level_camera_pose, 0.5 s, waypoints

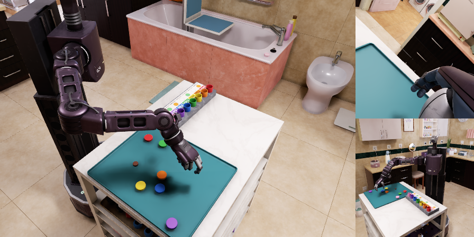R 48 724 559, 0 100 0, 83 0 -56, 56, tips 13 5 105, 20 74 105, 5 74 105, -9 34 55, -18 33 50. Base. Camera 823, 1 67 74, 100 -1 0
R512681390500600500583500444056t500500500i500500500m500500500r500500500l500500500 B500500500

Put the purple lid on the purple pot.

R499687350500600500570500428056l501500499
